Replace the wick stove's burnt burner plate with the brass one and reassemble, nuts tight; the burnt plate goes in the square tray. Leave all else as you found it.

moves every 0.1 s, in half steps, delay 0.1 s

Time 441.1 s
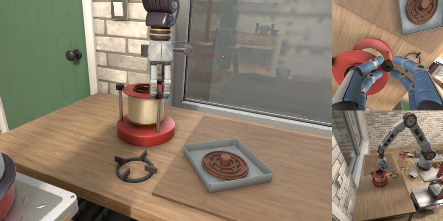C522 R497554418500600500509500400022t519484647i518522647m482516647r482478647e464423361

R500500500500406500500i500494499r500506499
R500500500499384498500i500495499r500505499
R499500498499380498500
R499502498500378500500
R500500500500378500500
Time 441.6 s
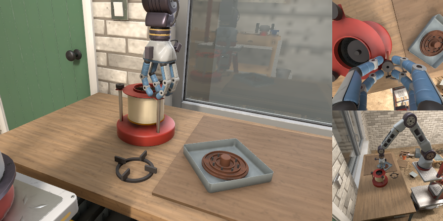C522 R497554418500600500583500445017t519484647i518517647m482516647r482483647e463423361

R500500500500380500500
R500500500500380500500
R500500500500380500500
R500500500499378498500t500502500i500498500m500498500r500501500
R500500500499378498500t500506500i500495500m500495500r500505500
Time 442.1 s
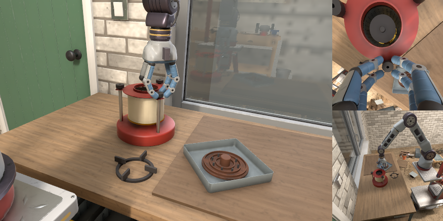C522 R497554418500600500587500550016t519484647i518516647m482516647r482483646e464423361

R500500500500380500500i500495500m500495500
R500500500500380500500t500506500i500495500m500495500r500505500
R500500500500394500500t500506500i500495500m500495500r500505500
R500500500500466500500t500506500i500495500m500495500r500505500
R500500500500546500500i500495500m500495500r500505500
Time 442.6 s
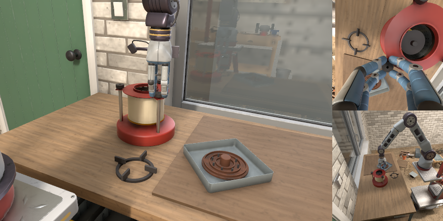C522 R497554418500600500505500600001t519493647i518510647m482509647r482489647e464423361

R500500500500586500500i500495500m500495500r500505500
R500500500500588500500t500504498i500496498m500495498r500503499
R500500500500558500500t500508496i500493496m500490495r500507496
Rt500513494i500487493m500483492r500513494
Ri500485493r500513494
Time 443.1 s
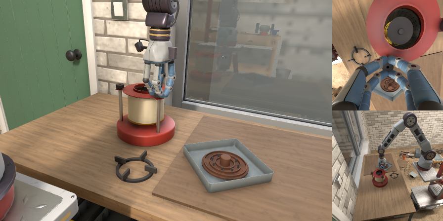C522 R497554418500600500560500580000t519494647i518507646m482507647r482494646e464423361

hold
R500500500500506500500
R500500500500540500500
R500500500500574500500
R500498500501590502500t499507497i500489495m500488494r500511495
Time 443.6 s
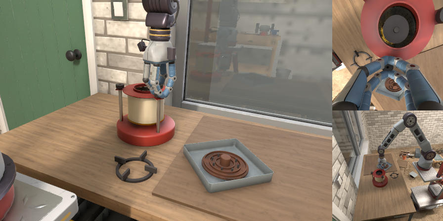C522 R497554418500600500574500567000t520497646i518504646m482504646r482497645e464423361

R500498500501594502500t499510495i500488494m500487493
R500500500500596500500t499509496i500491496m500487494r500506497
R500500500500590500500
R500500500500558500500t499513494i500492495m500482492r500504498
R500500500500524500500t499513494i500493496m500482492r500502499
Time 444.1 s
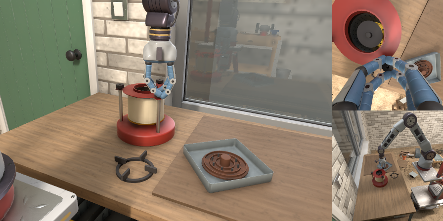C522 R497554418500600500600500493000t520491649i518500645m482512649r482503642e464423361

Rm500481492
Rt499515493i500493496m500480491
Rr500502498
Rt499510495i500498498m500485493r500497500
Rt499501497i500508501m500495496r500488503
Rt499494498i500516503m500503498r500482505
Ri500518503m500504498r500479505
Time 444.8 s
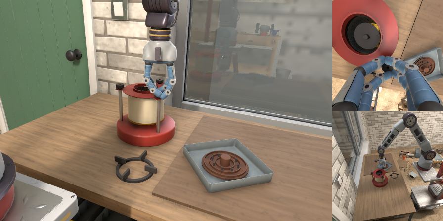C522 R497554418500600500599499489000t519488648i518500643m482513648r482503641e464423361

Rt500496499i500521504r500475506
Ri500525506r500472507
Ri500527508r500471508
Rt500501500i500510503m500499500r500484504
Ri500497500r500502500
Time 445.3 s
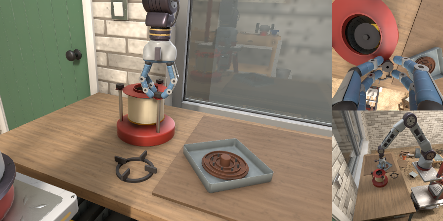C522 R497554418500600500599500488023t519484646i518523647m482516646r482476648e464423361

Ri500492499r500509499
Ri500493499r500509499
hold
R500498500
R500482500r500501500
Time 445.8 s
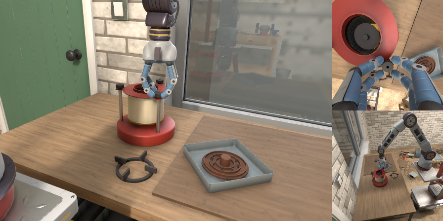C522 R497554418500600500599500488015t519485646i518516647m482515646r482483647e464423361

R499460498
R496440488500496500500
R489434473500490500500t500498500i500502500m500502500r500498500
R476454442500476500500t500494500i500505500m500506500r500495500
R466482417500466500500t500491500i500509500m500509500r500492500
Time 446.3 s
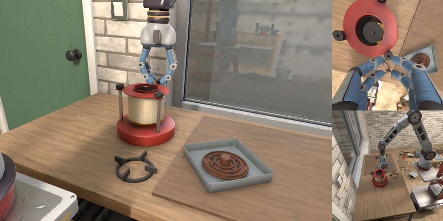C522 R495542414501600500600499493017t519484646i518517647m482516646r482483647e460418353

R462508405498462501500t500489500i500511500m500511500r500489500
R463528409498464501500t500489500i500512500m500512500r500488500
R469558424500470500500t500489500i500512500m500512500r500488500
R475586438500474500500t500489500i500512500m500512500r500488500
R478604448498478501500t500490500i500511500m500511500r500489500
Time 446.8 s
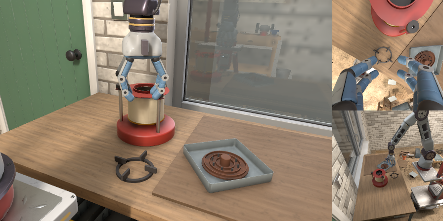C522 R486549392500600501597499525048t519468646i518532647m482532646r482468647e454411342

R481610454500480500500i500507500
R488608469499486498500
R495602484
R498578494
R499552498
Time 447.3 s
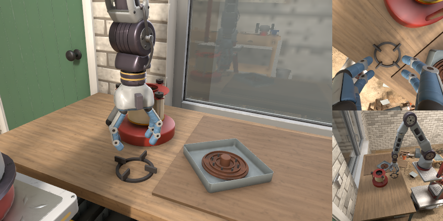C522 R482577383500600499593500537065t519459646i518540647m482541646r482459647e466422358

R500524500
hold
hold
R500500500
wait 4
R500512500
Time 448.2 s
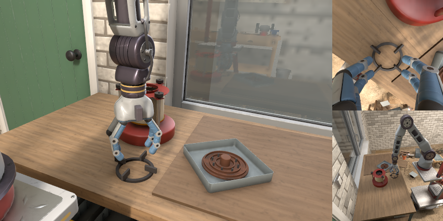C522 R482582383500600500593500536065t519459646i518540647m482541646r482459647e469427363

R500526500
R500538500
R500542500
R501538502
R500528500
